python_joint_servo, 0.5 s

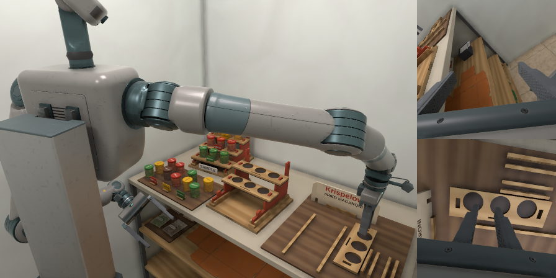R joints 56 84 -91 64 -76 58 85, 385 -813 957, 0 0 -100, -94 34 0, 33. L joints -24 2 -16 111 -121 83 -124, 209 -79 869, -15 -89 -44, -78 38 -50, 128. Torso joints 919. Base. Camera -537 -611 1629, 85 35 -38, 37 -93 -2
right.servo_j([0.983, 1.467, -1.588, 1.109, -1.330, 1.008, 1.492])
right.gripper.move(0.033)
left.servo_j([-0.417, 0.034, -0.281, 1.939, -2.106, 1.457, -2.156])
left.gripper.move(0.128)
torso.move(0.919)
base.move(0.000, 0.000, 0.000)

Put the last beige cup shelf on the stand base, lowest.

right.servo_j([0.908, 1.402, -1.605, 1.023, -1.267, 0.933, 1.442])
